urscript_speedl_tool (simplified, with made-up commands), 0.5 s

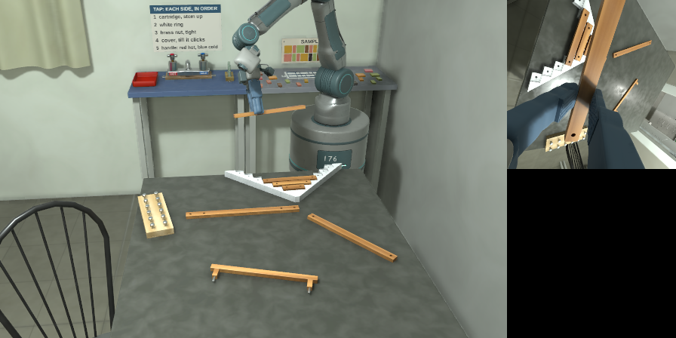R 16 567 1497, 17 85 -51, 21 -53 -82, 21. Base. Camera 1584, 0 46 89, 100 0 0

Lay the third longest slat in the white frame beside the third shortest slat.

speedl(in_tool([-0.001, 0.000, 0.000, 0.00, 0.00, 0.00]), a=5)
rq_move(255)
set_base([0.059, 0.160, -0.133])
